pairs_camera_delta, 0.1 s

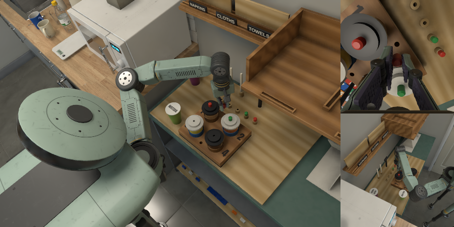R 234 -39 1185, 21 56 80, 97 -24 -9, 14. Base. Camera 1128, -21 -57 -79

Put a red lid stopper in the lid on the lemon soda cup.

position x=-48 y=+13 z=-20 rotation rx=+0.5 ry=+2.1 rz=+3.3 grip=-6
